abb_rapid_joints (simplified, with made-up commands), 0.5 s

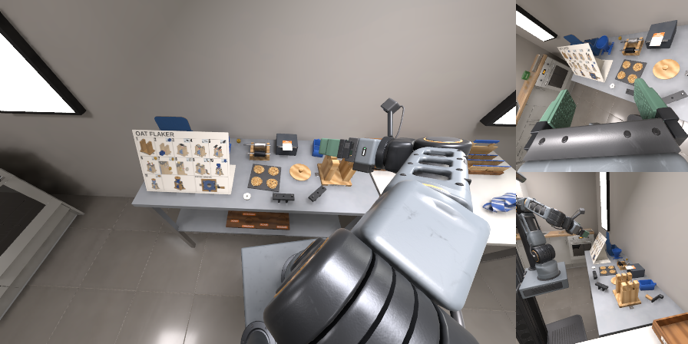R joints 56 -27 135 63 85 102, 317 -84 425, 72 53 -45, 34 -83 -44, 94. Torso joints 578. Base. Head -7 52. Camera 14 157 739, 61 -7 -79, -12 -99 0
MoveAbsJ [56.4,-27.3,134.8,63.4,84.8,102.3], v10, fine, tool0;
g_MoveTo 94.0;
Set_torso [577.7];
Set_base [0.0,0.0,0.0];
Set_head [-6.9,51.9];

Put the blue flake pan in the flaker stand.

MoveAbsJ [51.3,-11.1,124.9,57.0,83.6,81.4], v150, fine, tool0;
g_MoveTo 83.0;
